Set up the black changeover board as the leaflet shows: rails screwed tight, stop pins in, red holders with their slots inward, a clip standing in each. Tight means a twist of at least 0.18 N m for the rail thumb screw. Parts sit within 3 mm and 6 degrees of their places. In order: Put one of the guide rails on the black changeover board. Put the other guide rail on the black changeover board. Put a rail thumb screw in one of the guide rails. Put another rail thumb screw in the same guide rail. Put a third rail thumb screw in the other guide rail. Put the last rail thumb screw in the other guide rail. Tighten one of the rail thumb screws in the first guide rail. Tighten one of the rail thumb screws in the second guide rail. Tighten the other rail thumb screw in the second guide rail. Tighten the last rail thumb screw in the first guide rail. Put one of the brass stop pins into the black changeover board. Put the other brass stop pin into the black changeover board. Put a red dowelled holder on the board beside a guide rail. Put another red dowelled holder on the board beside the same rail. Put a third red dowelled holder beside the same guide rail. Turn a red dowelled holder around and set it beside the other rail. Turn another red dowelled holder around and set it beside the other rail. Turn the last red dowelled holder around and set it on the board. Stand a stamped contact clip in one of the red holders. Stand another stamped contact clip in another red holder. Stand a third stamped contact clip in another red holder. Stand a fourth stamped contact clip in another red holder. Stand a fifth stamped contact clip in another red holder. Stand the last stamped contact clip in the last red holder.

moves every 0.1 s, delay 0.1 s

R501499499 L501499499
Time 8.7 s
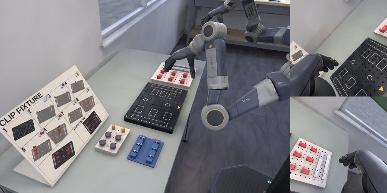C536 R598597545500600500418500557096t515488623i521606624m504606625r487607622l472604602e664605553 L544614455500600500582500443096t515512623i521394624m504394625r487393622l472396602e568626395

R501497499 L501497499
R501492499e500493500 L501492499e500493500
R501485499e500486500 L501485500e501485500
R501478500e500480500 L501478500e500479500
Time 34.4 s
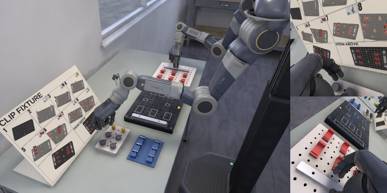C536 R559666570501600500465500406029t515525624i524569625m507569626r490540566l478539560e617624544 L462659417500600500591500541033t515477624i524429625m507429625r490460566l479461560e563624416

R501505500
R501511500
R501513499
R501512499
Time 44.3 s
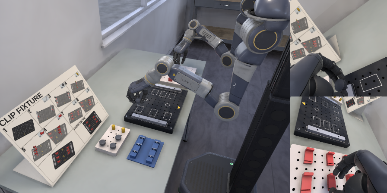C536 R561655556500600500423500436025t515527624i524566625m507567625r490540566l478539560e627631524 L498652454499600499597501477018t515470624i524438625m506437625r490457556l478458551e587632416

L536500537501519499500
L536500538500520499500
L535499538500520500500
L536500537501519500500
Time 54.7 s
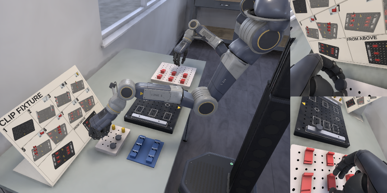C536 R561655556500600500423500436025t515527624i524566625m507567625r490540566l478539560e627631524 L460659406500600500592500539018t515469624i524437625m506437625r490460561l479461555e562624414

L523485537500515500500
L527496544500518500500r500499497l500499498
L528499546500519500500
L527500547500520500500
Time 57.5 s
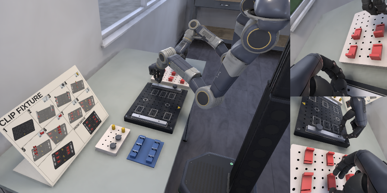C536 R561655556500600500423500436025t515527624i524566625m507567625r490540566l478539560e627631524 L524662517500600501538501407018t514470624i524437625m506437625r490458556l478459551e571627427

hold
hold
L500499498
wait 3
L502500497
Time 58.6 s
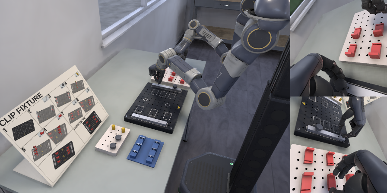C536 R561655556500600500423500436025t515527624i524566625m507567625r490540566l478539560e627631524 L525663516501600502538501407018t514470624i524437625m506437625r490457556l478458551e572628426

L501503500
hold
L501500499
hold
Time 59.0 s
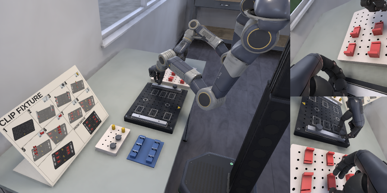C536 R561655556500600500423500436025t515527624i524566625m507567625r490540566l478539560e627631524 L525665516501600502538501407018t515470624i525437625m506437625r490457556l478458551e573628425

hold
L501502499
L501505499
L501506499
L500505499t502484495i498509497m500507497
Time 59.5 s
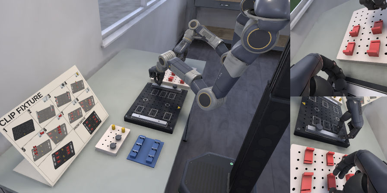C536 R561655556500600500423500436025t515527624i524566625m507567625r490540566l478539560e627631524 L525666516501600502538501407018t515470624i525437625m506437625r490457556l478458551e573628425

L500503499t501495499i499503499m500503499
Lt500501500i500499500m500499500
Lt500502500i500498500m500498500
Lt500503500i500497500m500497500
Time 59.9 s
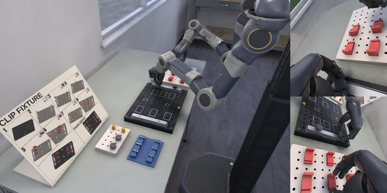C536 R561655556500600500423500436025t515527624i524566625m507567625r490540566l478539560e627631524 L525667516501600502538502407021t515472625i525436625m507436625r490457556l478458551e573628425

Lt500504500i500496500m500496500
Lt500504500i500495500m500495500r500502504l501502503
Lt500502500i499497500m500497500r500501503l501503505
Lr500502507l500501503
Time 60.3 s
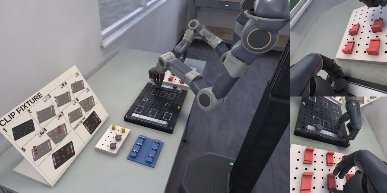C536 R561655556500600500423500436025t515527624i524566625m507567625r490540566l478539560e627631524 L525668516501600502538501407030t514476625i524431625m507431625r490459558l478460553e573628425

Lr500501504l500501505
L501498499
L501493499r500500502l501501504
L500486498r500500502
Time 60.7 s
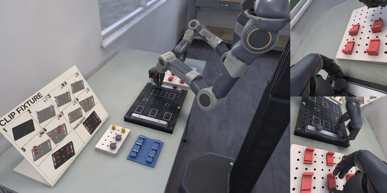C536 R561655556500600500423500436025t515527624i524566625m507567625r490540566l478539560e627631524 L525666516501600502538501407030t514476625i524431625m507431625r490460563l478461558e573628425

L497480493500498500500r500500502
L494479484500494500500t501501500i500499500m500498500r500500502
L488486471500487500500
L482494459499482500500
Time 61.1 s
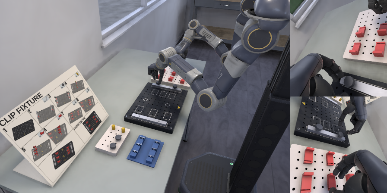C536 R561655556500600500423500436025t515527624i524566625m507567625r490540566l478539560e627631524 L522659511500600502544502410031t515476625i524430625m507430625r490460565l479461559e573628424

L479499453499480500500
L478500452500479500500
L478500452500479500500
L479499452499479500500
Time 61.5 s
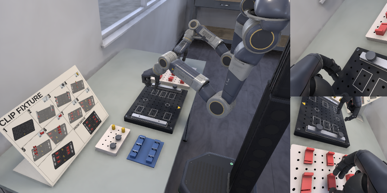C536 R561655556500600500423500436025t515527624i524566625m507567625r490540566l478539560e627631524 L513658491500600502570501428033t515477625i524430625m507429625r490460566l479461559e582631419

L479499452499479500500
L478500452499479500500
L478500452499479500500
L478499453499479501500
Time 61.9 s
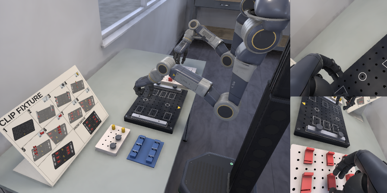C536 R561655556500600500423500436025t515527624i524566625m507567625r490540566l478539560e627631524 L503658469500600501589500454033t515477625i524430625m507429625r490460566l479461559e588632416

L479499453499479500500
L479500452499479500500
L478500452499479500500
L478499452500480500500
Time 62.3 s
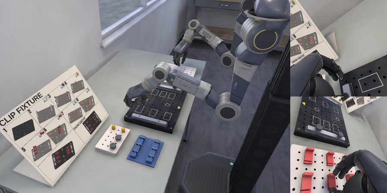C536 R561655556500600500423500436025t515527624i524566625m507567625r490540566l478539560e627631524 L493659448500600500599500486033t515477625i524430625m507429625r490460566l479461559e588632416

L478499452500479500500
L479500453499479500500
L479499453499479500500
L479500454499480500500
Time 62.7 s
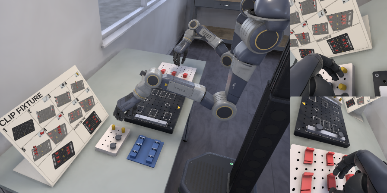C536 R561655556500600500423500436025t515527624i524566625m507567625r490540566l478539560e627631524 L483658427500600500598500518033t515477625i524430625m507429625r490460566l479461559e583631416

L483507461500483501500
L488515471500487501500
L494518484499493500500
L498515495
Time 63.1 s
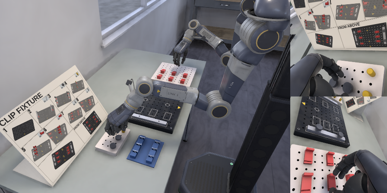C536 R561655556500600500423500436025t515527624i524566625m507567625r490540566l478539560e627631524 L476663412500600500592500540033t515477625i524430625m507429625r490460566l479461559e577630416

L501508500
hold
L501499500
hold
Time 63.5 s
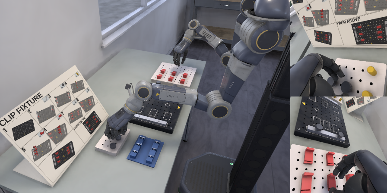C536 R561655556500600500423500436025t515527624i524566625m507567625r490540566l478539560e627631524 L476666411500600500591500540033t515477625i524430625m507429625r490460566l479461559e577630416

L501500500
L501505500
L501510501501500501500
L501512501
L501511500
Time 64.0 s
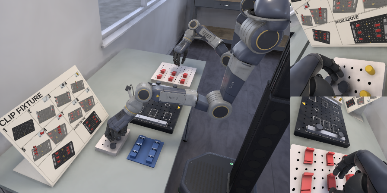C536 R561655556500600500423500436025t515527624i524566625m507567625r490540566l478539560e627631524 L476669412500600500591500540033t515477625i524430625m507429625r490460566l479461559e578630416

L501506499
L501502499
hold
Lt500495500i500504500m500504500
Lt500494500i500505500
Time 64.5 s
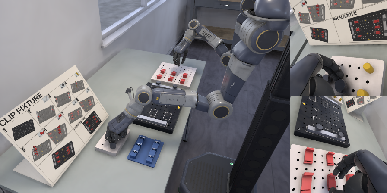C536 R561655556500600500423500436025t515527624i524566625m507567625r490540566l478539560e627631524 L476672412499600500591500540033t515477625i524430625m507429625r490460566l479461559e578630416

Lm500504500
L500500500t500495500i500505500m500504500
Lt500495500i500505500m500504500
Lt500499499i500505500m500504500
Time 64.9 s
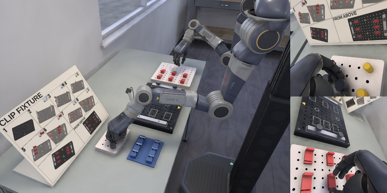C536 R561655556500600500423500436025t515527624i524566625m507567625r490540566l478539560e627631524 L476672412500600500591500540023t515473625i524436625m507434625r490460566l479461559e578630416

Lt500500499i500501500m500505500
Lt500493498i499503499m500501499
Lt501484496i499506498m499504498r500500498l500500499
Lt502476493i499509497m499506497r500500497l501500497
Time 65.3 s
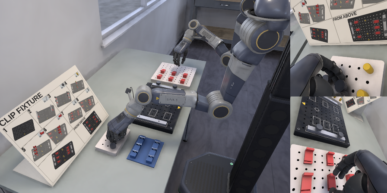C536 R561655556500600500423500436025t515527624i524566625m507567625r490540566l478539560e627631524 L475672412499600500591500540021t515473624i524438625m507437625r490460566l479461559e578630416

Lt502476492i498511496m499509496
L501499499t502477493r500500497l501499497
L500494499r500500497l501499497
L500487499
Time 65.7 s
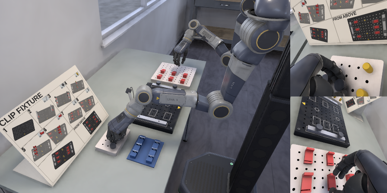C536 R561655556500600500423500436025t515527624i524566625m507567625r490540566l478539560e627631524 L476671412500600500591500540018t515470624i524438625m506437625r490460561l479460555e578630416

L500479499r500500497l500500498
L502473500
L506466502500505500500r500499497l500500498
L512464506500511500500
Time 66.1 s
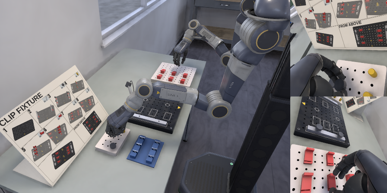C536 R561655556500600500423500436025t515527624i524566625m507567625r490540566l478539560e627631524 L476660412499600500593501538018t515470624i523437625m505437625r490460558l479460553e577630416

L522477512500521500500
L531492518500531499500t502479493r500499499l500499499
L537499520500537500500
L538500521500539500500
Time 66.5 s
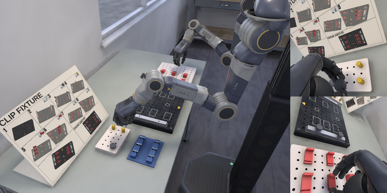C536 R561655556500600500423500436025t515527624i524566625m507567625r490540566l478539560e627631524 L489654419500600500600500496018t515470624i523437625m505437625r490458557l479459551e587632415

L538500521500538500500r499499499l500499499
L538500521500538500500
L538500522500539500500
L538500521501539500500
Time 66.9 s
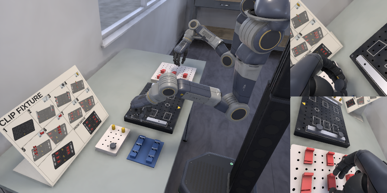C536 R561655556500600500423500436025t515527624i524566625m507567625r490540566l478539560e627631524 L503654427499600499585501448018t515470624i523437625m505437625r490458556l478458551e594632416

L536500519501536499500
L532502517501532499500
L524510514501525499500
L517518509500517499500
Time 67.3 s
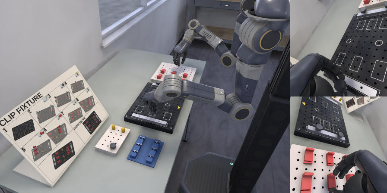C536 R561655556500600500423500436025t515527624i524566625m507567625r490540566l478539560e627631524 L518655436499600501545501411018t515470624i523437625m505437625r490458556l478458551e598632416

L509519504500508500500
L504515501
L502508500
L501502500500500499500
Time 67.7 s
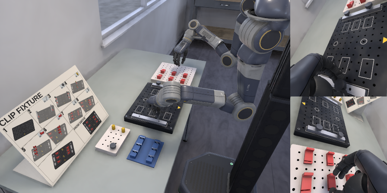C536 R561655556500600500423500436025t515527624i524566625m507567625r490540566l478539560e627631524 L521662437499600501538501408018t515470624i523437625m505437625r490458556l478458551e600632416

hold
hold
hold
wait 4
L503500499500501500500
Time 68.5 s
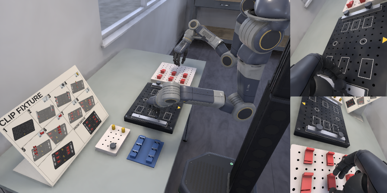C536 R561655556500600500423500436025t515527624i524566625m507567625r490540566l478539560e627631524 L521662438500600500538500408018t515470624i523437625m505437625r490458556l478458551e600632416

L504501498
L503502498
L502504498
L501504499
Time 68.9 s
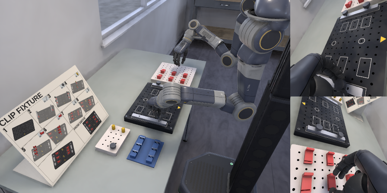C536 R561655556500600500423500436025t515527624i524566625m507567625r490540566l478539560e627631524 L522663437500600500537500407018t515470624i523437625m505437625r490458556l478458551e601632417

L501504500
hold
hold
hold
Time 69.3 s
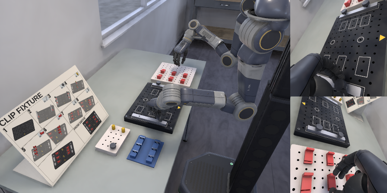C536 R561655556500600500423500436025t515527624i524566625m507567625r490540566l478539560e627631524 L522665437500600500537500407018t515470624i523437625m505437625r490458556l478458551e602632417

L501502499
L501505499
L501506499
L500505500t501484495i499509497m500507497r500499500
L500503500t500495499i500503499m500502499r500499500
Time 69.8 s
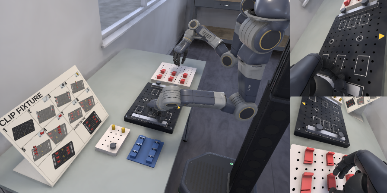C536 R561655556500600500423500436025t515527624i524566625m507567625r490540566l478539560e627631524 L522666437500600500537500407018t515470624i523437625m505437625r490458556l478458551e602632417

Lt500501500i500499500m500499500r500501500
Lt500502500i500497500m500498500r500501500
Lt500503500i499496500m500496500
Lt500503500i500496500m500495500
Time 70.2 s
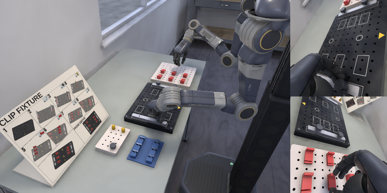C536 R561655556500600500423500436025t515527624i524566625m507567625r490540566l478539560e627631524 L522667437500600500537500407022t515472625i524436625m505435625r490458556l478458551e602632417

Lt500504499i500496500r500500503l501502502
Lt500503500r500501503l501502505
Lt501501500m501499501r500501507
hold
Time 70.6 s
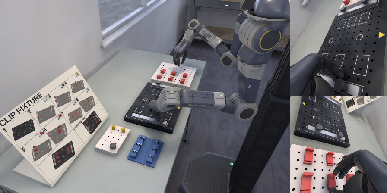C536 R561655556500600500423500436025t515527624i524566625m507567625r490540566l478539560e627631524 L522667437500600500537500407030t514476624i524431625m506431625r490459558l479460553e602632417

Rt500496500i500504500m499504500 L501498499l500500504
R498500497500498500500 L501493499r500500502l500501504
R495500493500496500500 L500486499r500500502l500501503
R489500487500492500500 L496482496500496500500r500500502
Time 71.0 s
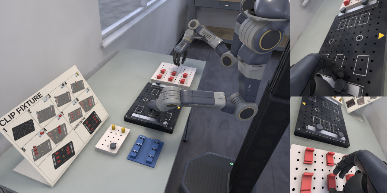C536 R560655555500600500424500435031t515524624i524570625m506570625r490540566l478539560e626631524 L522665437500600500537500407031t515476624i524431625m506430625r490459564l478461559e601632417

R484500481500487500500 L490481492500490500500t500501500i500498500m500499500
R478500475500482500500 L481488485500482500500
R473501470500479500500 L472495478500474500500
R470501467500477500500 L465499473500467500500
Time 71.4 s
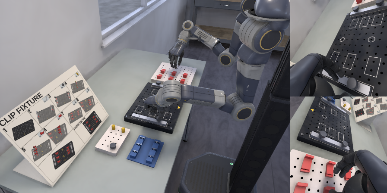C536 R553655548501600500437500422033t515523624i524570625m506571625r490540566l478539560e623630527 L517659433500600500551500414032t515476624i524429625m506429626r490459565l478461559e599632416

R469501465500476500500e475490518 L460500470500463500500
R469501465500476501500 L459500469500461500500
R469501466500476501500 L459499469499461501500
R470501466499476501500 L458499469499461501500
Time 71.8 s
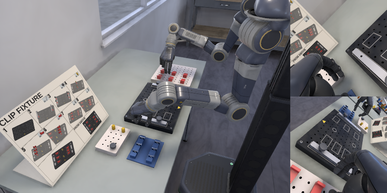C536 R539656533501600500469501405033t515523624i524570625m506571625r490540566l478539560e612626535 L499659421501600501588500453033t515477624i524429625m506429626r490459565l478461559e593632416

R472501469499478501500 L458499469499461501500e472497494
R478505475500482501500 L461499471499462501500
R485509481500487500500 L464500473499465501500
R493511490499493500500 L472506480500473501500
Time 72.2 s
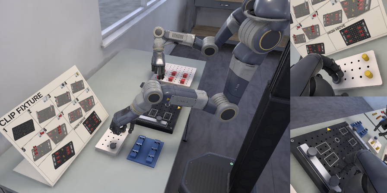C536 R526658518501600501505500400033t515523624i524570625m506571625r490540566l478539560e594617537 L479659405500600500599500517033t515477624i524429625m506429626r490459565l478461559e577630414

R499511497 L481512485500481500500
R501507500500500501500 L491515492499490500500
L498514498499496501500
L501509501
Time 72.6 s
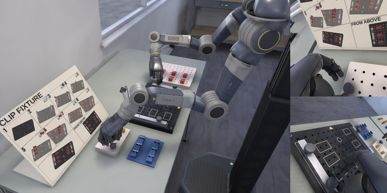C536 R524662516501600500509500400033t515523624i524570625m506571625r490540566l478539560e593617536 L471664400500600500592499540033t515477624i524429625m506429626r490459565l478461559e572628414

hold
hold
hold
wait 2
R502499501 L502499500
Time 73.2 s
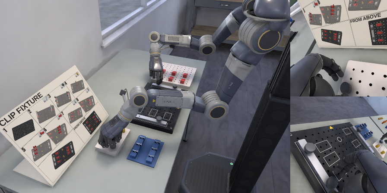C536 R524662516501600500509500400033t515523624i524570625m506571625r490540566l478539560e593617536 L471666400500600500591500541033t515477624i524429625m506429626r490459565l478461559e573628414

hold
hold
hold
L501505500
L501510500500501499500
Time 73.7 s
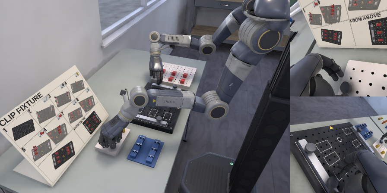C536 R525662517501600500509500400033t515523624i524570625m506571625r490540566l478539560e593617536 L471666400500600500591500541033t515477624i524429625m506429626r490459565l478461559e573629414

L502512500
L501511500
L502507500
L501501500
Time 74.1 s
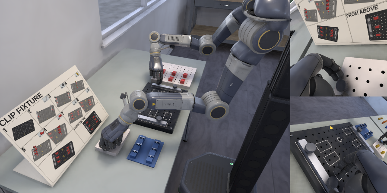C536 R525662517501600500509500400033t515523624i524570625m506571625r490540566l478539560e593617536 L471672400501600500592499540033t515477624i524429625m506429626r490459565l478461559e574629414

hold
Lt500495500i500504500m500504500
Li500505500m500505500
L501500500t500495500m500505500
Lt500495500i500505500m500505500
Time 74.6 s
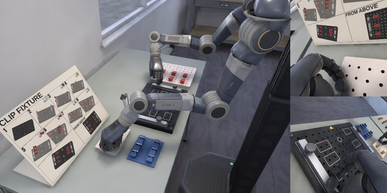C536 R525662517501600500509500400033t515523624i524570625m506571625r490540566l478539560e593617536 L471672400501600500592499540026t515473625i524433625m506433625r490459565l478461559e574629414

Lt500495500i500505500m500505500
Lt500495500i500505500m500505500
Lt500496499i500501500m500502499
Lt501487496i499504498m500505497r500500499l501499499
Lt502479493i498508497m499508496r500500497l501499497
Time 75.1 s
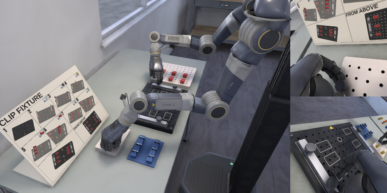C536 R525662517501600500509500400033t515523624i524570625m506571625r490540566l478539560e593617536 L471672400501600500592499540021t515472625i524436626m507437626r490459565l478461559e573629414

L501499500t502477492i498510497m499510496
L501494500r500500497
L501487500i499511497m500511496r500500497l500500498
L501479500t501480493l500500498
